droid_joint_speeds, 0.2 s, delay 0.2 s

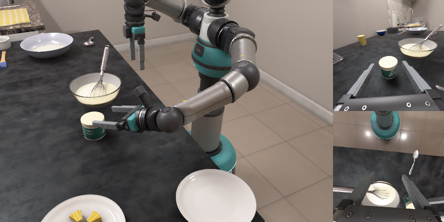R joints 117 3 -92 72 -64 97 -110, 394 75 1003, 0 0 -100, 0 100 0, 80. L joints 95 60 -111 60 -1 55 -94, 575 276 942, 55 -79 -29, -82 -57 0, 80. Torso joints 111. Camera 737 1019 1467, -37 -74 -56, -90 44 1

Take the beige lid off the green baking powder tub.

[0.00, 0.02, 0.00, 0.03, 0.00, -0.05, 0.14, 0.00, -0.09, -0.02, 0.03, -0.03, 0.03, 0.00, -0.07, 0.00, 0.000]
